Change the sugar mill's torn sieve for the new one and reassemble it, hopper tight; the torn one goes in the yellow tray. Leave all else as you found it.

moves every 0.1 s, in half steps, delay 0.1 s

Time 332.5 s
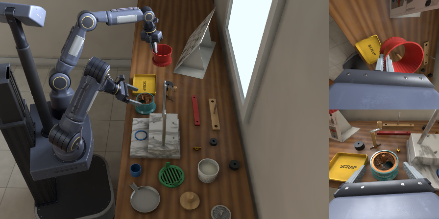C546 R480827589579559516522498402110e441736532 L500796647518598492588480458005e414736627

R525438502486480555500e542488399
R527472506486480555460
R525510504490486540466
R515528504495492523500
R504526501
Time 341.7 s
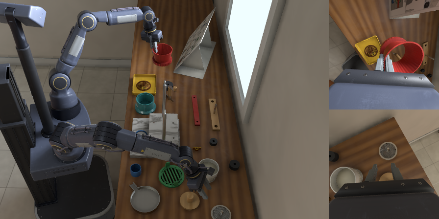C546 R565827438548586481462500407040e462753455 L500796647519598492588480458005e414736628

R554550472
R529546488500504498500
R510524499
hold
R499498504
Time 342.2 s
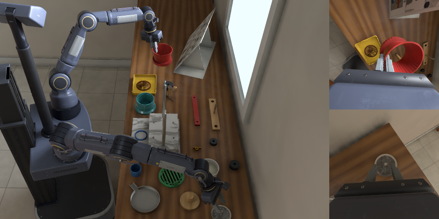C546 R578837430546586477455500411040e474771457 L500796647518598492588480458005e414736628

hold
R500502502500500498490
R503518495
R506538489
R510546486
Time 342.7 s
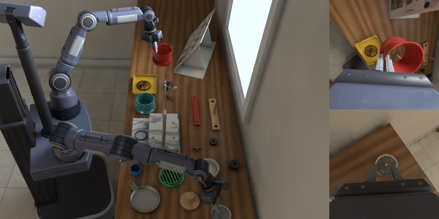C546 R578839430547585477455500411040e475772457 L500796647519598492588480458005e414736628

R508542487
R503524492
R500508498
hold
R498498500500500500470
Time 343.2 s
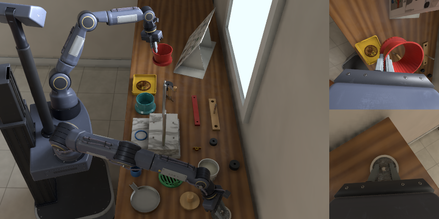C546 R580848428547585477455500411030e477780457 L500796647519598492588480458005e414736628

hold
hold
hold
hold
hold
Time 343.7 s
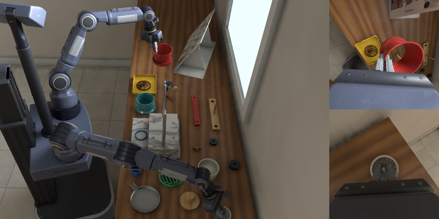C546 R580848427547585477455500411012e477781457 L500796647519598492588480458005e414736628

hold
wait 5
R497496505
hold
hold
hold
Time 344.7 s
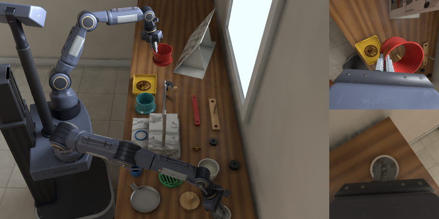C546 R580848428547585477455500411011e477780457 L500796647518598492588480458005e414736628

R494476501
R490452501
R485426506
R477416511
R459416526500496500500
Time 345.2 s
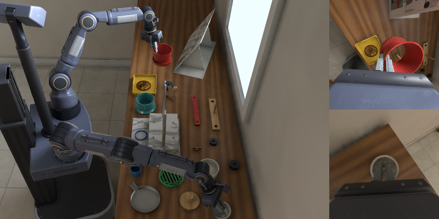C546 R578837429547585477455500411011e475774456 L500796647518598492588480458005e414736628

R438426544500492500500
R416454561500490502500
R404478573500488502500
R398492580500486502500
R393494584500486500500
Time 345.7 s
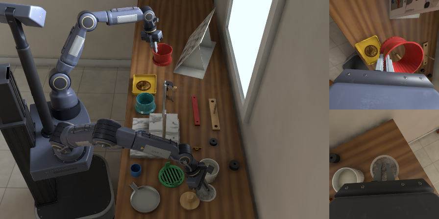C546 R559824443549585480463500407011e459748457 L500796647518598492588480458005e414736628

R393494584500486500500
R393494584500486502500
R395496582500486502500
R397496580502486502500
R397496582502484502500
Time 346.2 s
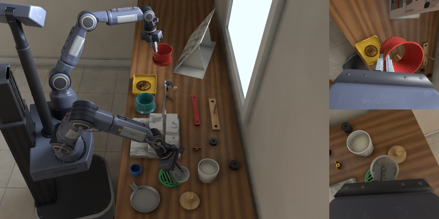C546 R532823465551585487475500403011e439731462 L500796647518598492588480458005e414736628

R399494584500484502500
R402494587500486500500
R406496591500486500500
R411496598500484502500
R418496605500484502500
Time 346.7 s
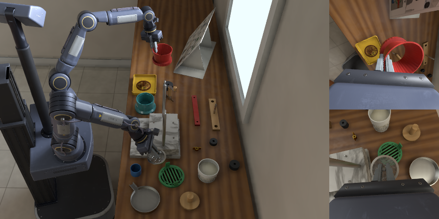C546 R506822488553585494488500401011e422723465 L500796647518598492588480458005e415736628

R429494611500484500500
R440494618500484500500
R452496624500484502500
R460496629500484500500
R473494631500486500500
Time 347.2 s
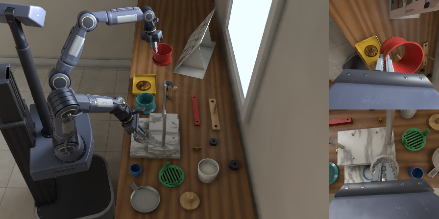C546 R490821519552585501503500400011e421722467 L500796647519598492588480458005e415736628

R485494630502486500500
R493494630502486500500e580518563
R499494632500486500500
R503494631500486500500
R505494631502486500500
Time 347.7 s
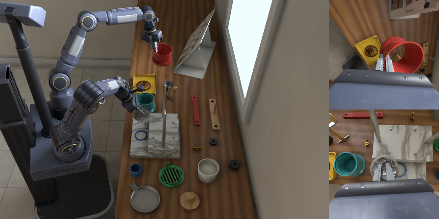C546 R487820554552585507515499401011e441726483 L500796647519598492588480458005e414736628

R505494629502486500500
R506498624502486500500
R506514610502488498500
R503532592502490498500
R502544556
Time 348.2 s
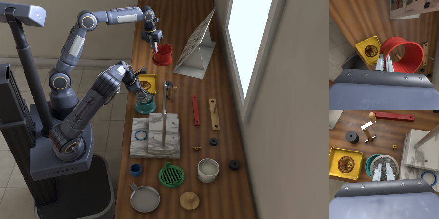C546 R489821586550585514527500404011e454734507 L500796647519598492588480458005e414736628

R501542520
R500528502
R499510496500498500500
hold
hold
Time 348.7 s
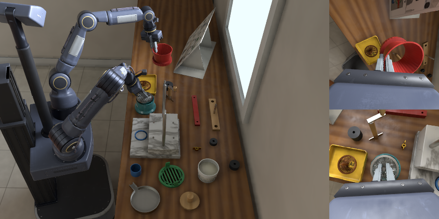C546 R490829592550585515529500404011e457739515 L500796647519598492588480458005e414736628

hold
hold
R499498496
R501498496
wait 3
R500502498
R500504498
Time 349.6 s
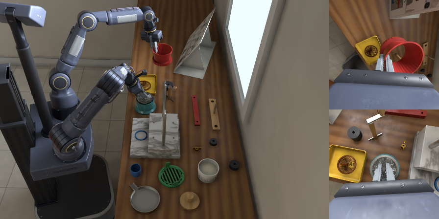C546 R490829591550585515529500404011e457739515 L500796647519598492588480458005e414736628

R500508498
R497508496
R497508496
R498506498
hold
